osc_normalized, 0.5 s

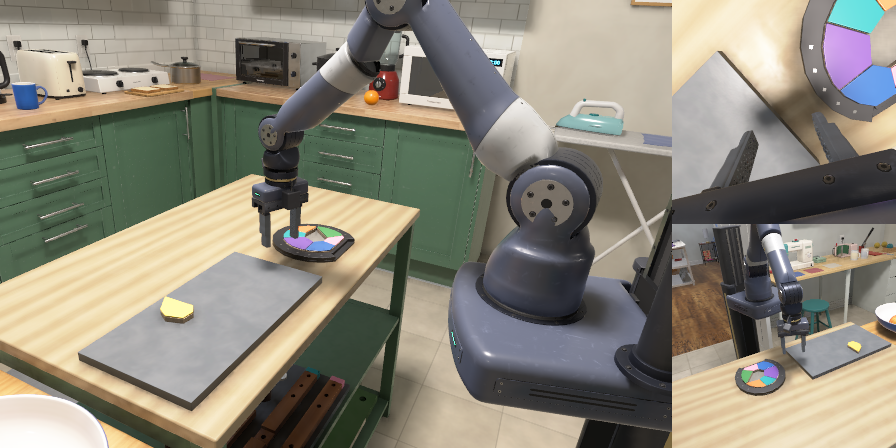R 519 -202 876, 0 0 -100, -62 -79 0, 63. Base. Camera 280 688 1306, 12 -91 -40, -99 -16 6

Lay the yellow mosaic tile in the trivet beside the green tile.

[0.350, 0.671, -0.003, 0.001, 0.001, 0.273, -0.14, 0.000, 0.000, 0.000]
